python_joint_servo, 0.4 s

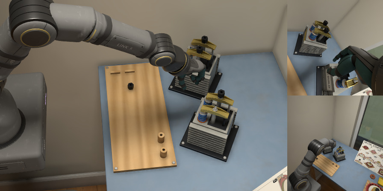R joints 14 32 21 98 0 16 -18, 583 73 147, 1 0 -100, 95 33 1, 16, tips 13 19 104, 13 59 105, 5 37 62. Torso joints 580. Base. Camera 355 -720 1071, 8 64 -77, 99 -12 0
arm.servo_j([0.239, 0.560, 0.371, 1.706, -0.008, 0.279, -0.309])
arm.gripper.move(0.016)
arm.move_thumb(0.013, 0.019, 0.104)
arm.move_index(0.013, 0.059, 0.105)
arm.move_middle(0.005, 0.037, 0.062)
torso.move(0.580)
base.move(0.000, 0.000, 0.000)

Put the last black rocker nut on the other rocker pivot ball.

arm.servo_j([0.428, 0.625, 0.589, 1.731, -0.002, 0.301, -0.563])
arm.move_thumb(0.013, 0.019, 0.105)
